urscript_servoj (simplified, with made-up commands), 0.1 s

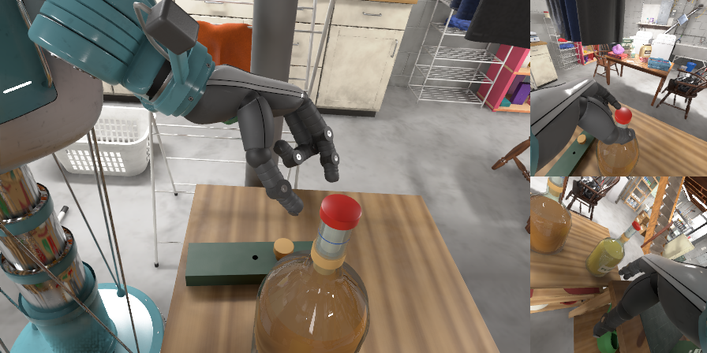R joints 50 40 -61 136 29 -103 72, 385 -140 335, 0 0 -100, 100 0 0, 96, tips 15 -12 123, 21 106 124, 4 106 125. L joints 43 -2 -38 95 -35 -113 120, 561 144 401, 71 -1 -71, -1 -100 1, 30, tips 15 -16 124, 15 -77 125, 6 -44 74. Torso joints 475. Base. Camera 682 -91 622, -46 61 -64, 76 65 7
right: servoj([0.8724, 0.6947, -1.0684, 2.3725, 0.5061, -1.7967, 1.2617])
right: rq_move(0)
right: set_thumb([0.015, -0.012, 0.123])
right: set_index([0.021, 0.106, 0.124])
right: set_middle([0.004, 0.106, 0.125])
left: servoj([0.7419, -0.0347, -0.6551, 1.6593, -0.6159, -1.9776, 2.0882])
left: rq_move(176)
left: set_thumb([0.015, -0.016, 0.124])
left: set_index([0.015, -0.077, 0.125])
left: set_middle([0.006, -0.044, 0.074])
set_torso([0.475])
set_base([0.000, 0.000, 0.0000])

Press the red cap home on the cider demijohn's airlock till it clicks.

right: servoj([0.8717, 0.6959, -1.0682, 2.3735, 0.5058, -1.7963, 1.2618])
left: servoj([0.6677, -0.1207, -0.5778, 1.7986, -0.7872, -2.0130, 1.9142])
left: rq_move(175)
left: set_thumb([0.016, -0.016, 0.124])
left: set_index([0.014, -0.078, 0.125])
set_base([0.000, 0.000, 0.0001])
